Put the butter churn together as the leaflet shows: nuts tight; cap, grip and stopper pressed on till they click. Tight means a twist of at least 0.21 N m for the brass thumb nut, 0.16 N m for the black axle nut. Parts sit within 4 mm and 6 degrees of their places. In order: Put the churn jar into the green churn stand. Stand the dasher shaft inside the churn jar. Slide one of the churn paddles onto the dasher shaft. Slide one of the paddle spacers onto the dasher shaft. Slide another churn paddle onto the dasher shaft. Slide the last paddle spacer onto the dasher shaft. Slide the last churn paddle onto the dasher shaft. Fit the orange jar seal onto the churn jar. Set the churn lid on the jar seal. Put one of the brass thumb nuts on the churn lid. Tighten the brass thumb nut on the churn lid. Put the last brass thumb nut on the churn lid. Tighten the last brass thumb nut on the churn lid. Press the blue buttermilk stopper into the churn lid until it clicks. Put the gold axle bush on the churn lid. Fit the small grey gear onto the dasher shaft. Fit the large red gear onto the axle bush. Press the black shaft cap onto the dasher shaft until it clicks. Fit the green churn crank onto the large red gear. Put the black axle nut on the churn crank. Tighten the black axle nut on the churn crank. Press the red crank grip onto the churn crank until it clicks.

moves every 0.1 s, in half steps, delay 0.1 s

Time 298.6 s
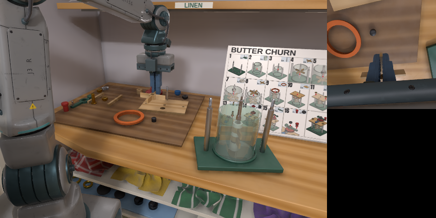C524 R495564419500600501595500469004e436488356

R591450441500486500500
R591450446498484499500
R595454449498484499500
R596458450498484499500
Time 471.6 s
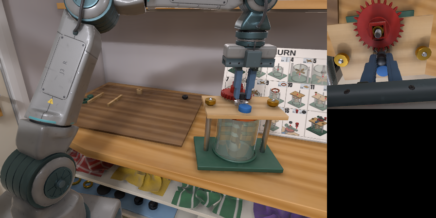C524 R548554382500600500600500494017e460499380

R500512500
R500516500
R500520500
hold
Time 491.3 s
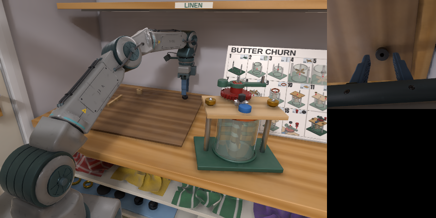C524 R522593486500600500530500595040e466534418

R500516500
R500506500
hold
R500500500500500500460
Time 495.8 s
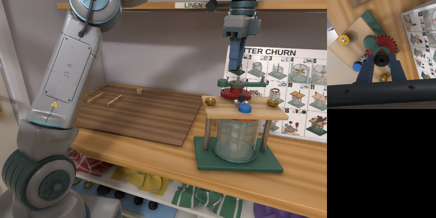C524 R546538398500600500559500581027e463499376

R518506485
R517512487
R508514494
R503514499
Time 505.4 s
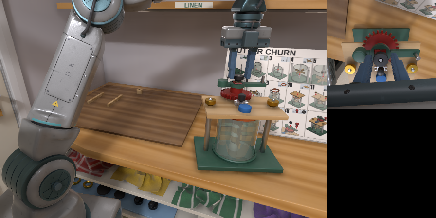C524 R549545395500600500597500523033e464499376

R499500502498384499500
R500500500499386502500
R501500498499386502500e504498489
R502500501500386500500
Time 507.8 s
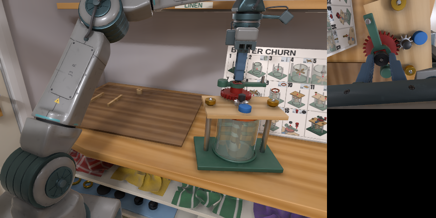C524 R549545396499600500457500410027e464507391

R503498499501616498500
R501498498501616498500e506526532
R501498498501600498514
R501498498498524499506
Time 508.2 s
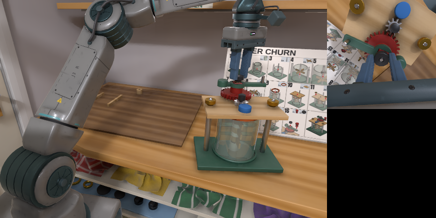C524 R549545396500600500406500466027e465511397

R501498498500442500500
R500500500500394500500
R500500500500384500500e494478475
R500500500500384500500
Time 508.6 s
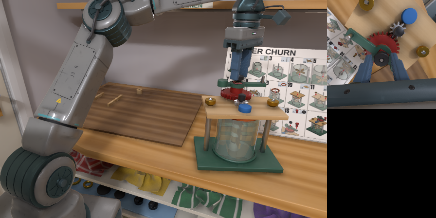C524 R549545396500600500439500420033e464507392

R502500501500386500500
R501500498499386502500
R500500500498384499500e500486475
R500500500500384500500
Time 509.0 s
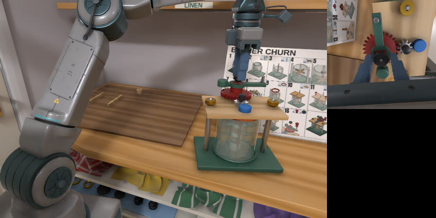C524 R549545396500600500527500404033e463504386

R498498499500386500500
R501498498499386502500
R500502500497386501500
R499500502500384500500e500490481
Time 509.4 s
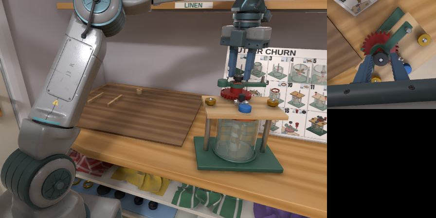C524 R549545396499600500583500445033e464501381

R500500500500384500500
R500500500500386500500
R501500498499386502500
R501498498499386502500
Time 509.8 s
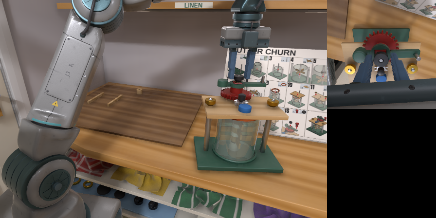C524 R549545396500600500594501533033e464499376

R502500501500384500500
R499500502500384500500
R498500499500386500500e500496487
R500500500500386500500
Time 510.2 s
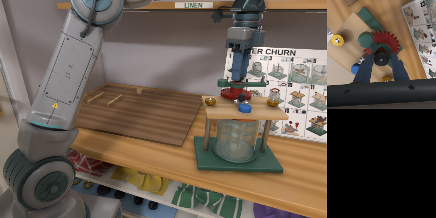C524 R549545396500600500549500587033e465498372

R500500500500392500500
R500500500500430500500
R500500500500472500500
hold
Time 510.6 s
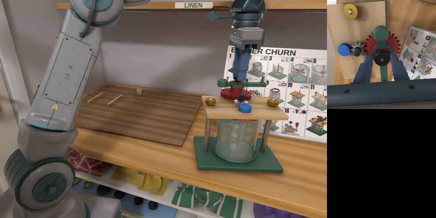C524 R549545396500600500500500600033e465498370

hold
R500500500500546500484
R500500500500592500500
R500502500500614500500
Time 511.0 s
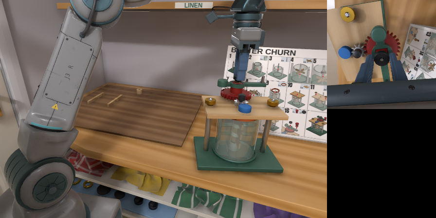C524 R549545396500600500540500592025e465498371

R500502500500616500500e495506522
R500500500501616498500
R500500500501616498500
R500500500501614498500
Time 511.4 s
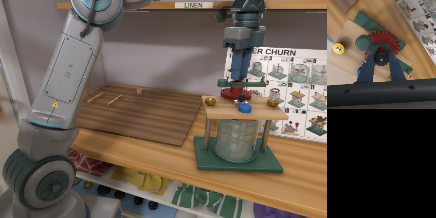C524 R549545395500600500594500533025e464499375

R500500500501614498500
R502500501501614498500e496510526
R502500501501616498500
R502500501501616498500
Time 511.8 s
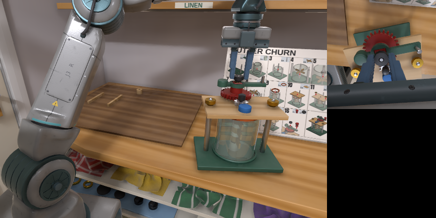C524 R549545396499600500589501454025e464501380

R502500501501616498500
R502500501499614497500
R502500501499614497500e496514530
R502500501499616497500
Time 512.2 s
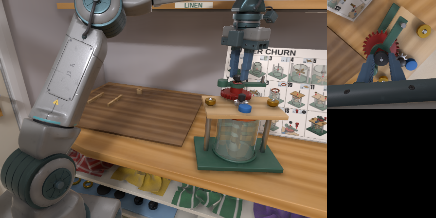C524 R549545396499600500528501404025e464503385

R502500501499616497500
R502498501499616497500e498518531
R502498501499614497500
R503498499499614497500
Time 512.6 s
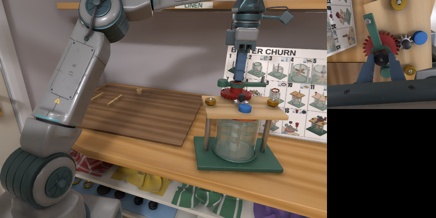C524 R549545396499600500457500410025e464506391

R503498499499616497500e504522533
R501498498499616497500
R501498498499600497515
R501498498500524500508
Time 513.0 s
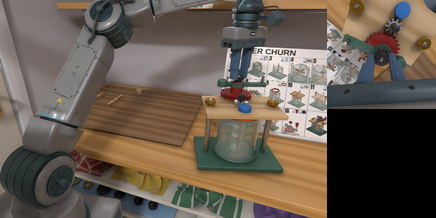C524 R549545396500600500406500466026e464511397

R501498498500442500500e497492489
R500500500500394500500
R500500500500384500500
R501500498500384500500
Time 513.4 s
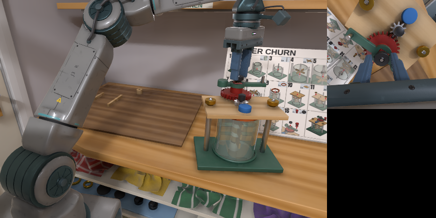C524 R549545396500600501439500420033e464507392

R501500498500386500500e496482473
R499500502498386499500
R499500502498384499500
R501500498499384502500
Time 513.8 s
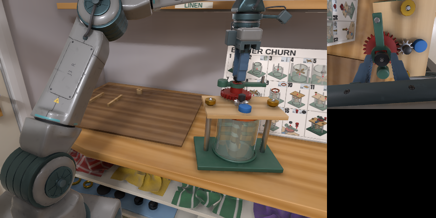C524 R549545396500600500517500401033e463503386

R501500498499386502500
R500500500500386500500e501490477
R500500500500386500500
R500500500500384500500
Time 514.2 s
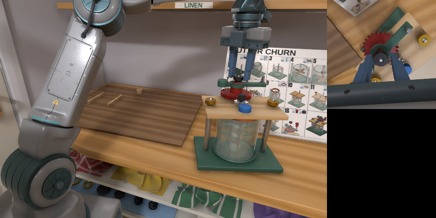C524 R549545396500600500589500453033e463501381

R502500501499384502500
R500500500499386502500
R500500500500386500500
R500500500500386500500e499492485
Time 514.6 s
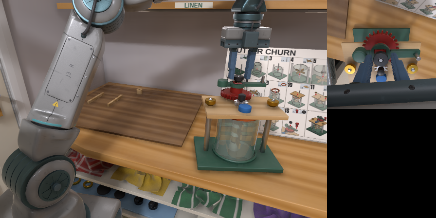C524 R549545396500600500594500533033e464499376

R498498499500384500500
R499500502500384500500
R501500498500386500500
R500500500500386500500
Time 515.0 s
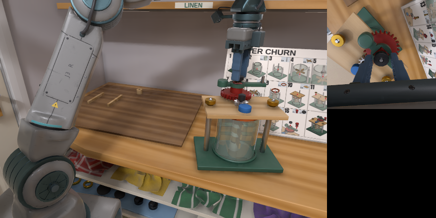C524 R549545395500600500550500587033e465498372

R499500502500400500484
R500500500500476500500
R500500500500558500500e498506514
R500500500500606500500
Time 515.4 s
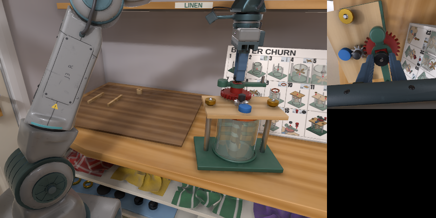C524 R549545396500600500530500595027e465498371

R500500500500616500500
R500500500501616498500
R500500500501614498500
R500500500500614500500e496508524
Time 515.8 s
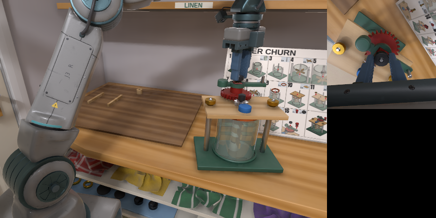C524 R549545396500600500590500543027e464499375

R500500500500616500500
R500498500501616498500
R502498501501616498500
R502498501500614500500
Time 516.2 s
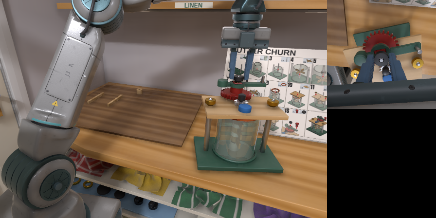C524 R549545396500600500593500463027e464500379

R502498501501614498500e497512528
R502498501499616497500
R502498501499616497500
R502498501501614498500
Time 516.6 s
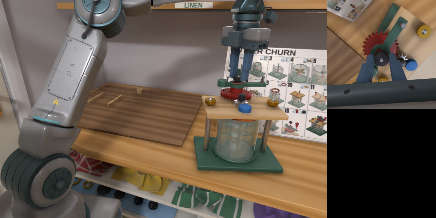C524 R549545396499600500527500404027e463503385

R502498501501614498500
R502498501501616498500e500518532
R500498500501616498500
R500498500499616497500
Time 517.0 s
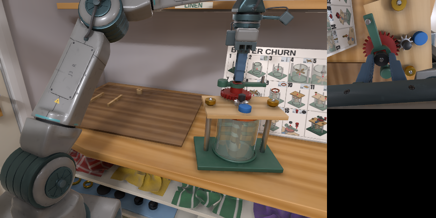C524 R549545396500600500448500414027e463506391

R500498500501614498500e504524533
R500496500501614498500
R500496500500608500500
R500496500500570500500
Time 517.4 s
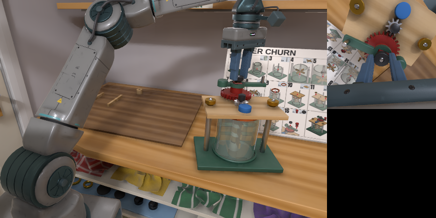C524 R549545396500600500405500468027e465511397

R500496500501528498500
hold
R500496500500500500500
hold
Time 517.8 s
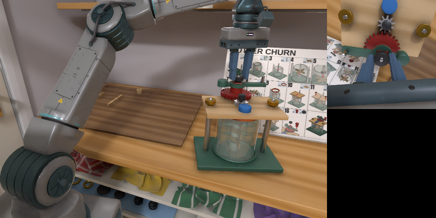C524 R549545396500600500402500480027e465512398

hold
R500496500500454500514
R500496500500408500506e494480479
R501498498500386500500
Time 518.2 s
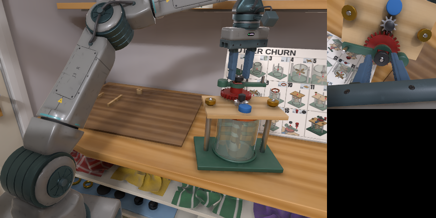C524 R549545396500600500413500451039e464510395

R500502500500386500500
R500502500499386502500e497482472
R501500498499384502500
R502500501500384500500
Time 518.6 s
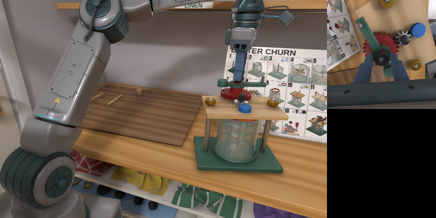C524 R549545396499600500476500403033e464505389

R500500500500384500500
R498500499500386500500e499488477
R500500500498386499500
R500500500499386502500
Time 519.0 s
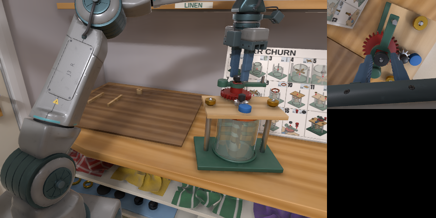C524 R549545396500600500554500416033e463502384

R498498499499384502500
R500500500500384500500
R500500500500386500500
R501500498500386500500e503494484
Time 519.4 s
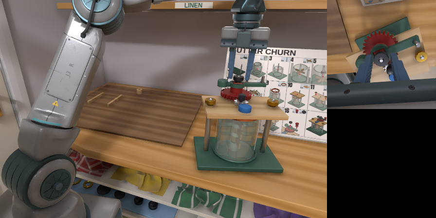C524 R549545396500600500598500483033e464500378

R502500501500386500500
R499500502500384500500
R500498500498384499500
R501500498498386499500
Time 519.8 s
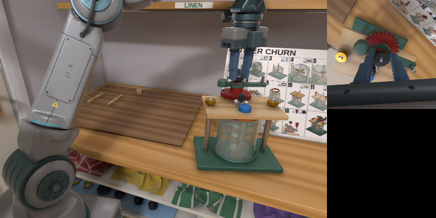C524 R549545396500600500580500560033e464499374

R500500500499386502500
R500500500499386502500
R500500500500400500484
R500500500500476500500
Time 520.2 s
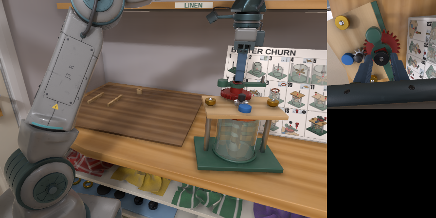C524 R549545396500600500514500599031e465498370

R500500500500558500500e497502516
R500500500500606500500
R500500500501616498500
R500500500501616498500
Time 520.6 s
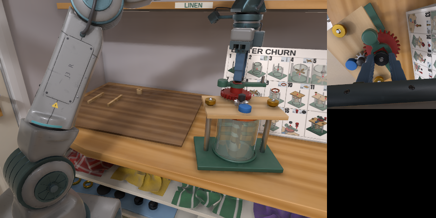C524 R549545396500600500573500569026e465498373

R500500500501616498500
R499500502501616498500e495508522
R499500502501616498500
R501500503501614498500
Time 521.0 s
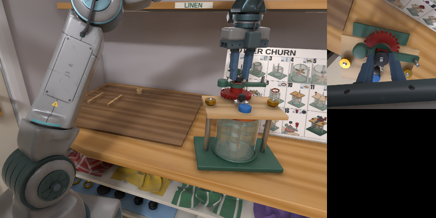C524 R549545395500600500600500503026e464500377

R502500501501614498500
R502500501501616498500e498510527
R502498501501616498500
R502498501501616498500
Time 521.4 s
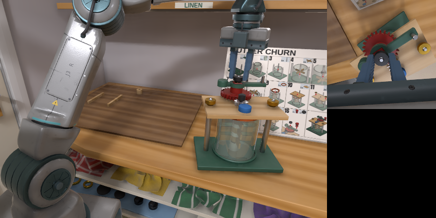C524 R549545396499600500563500423026e463502382

R502498501501614498500
R502498501501614498500e500516532
R502498501501616498500
R502498501501616498500
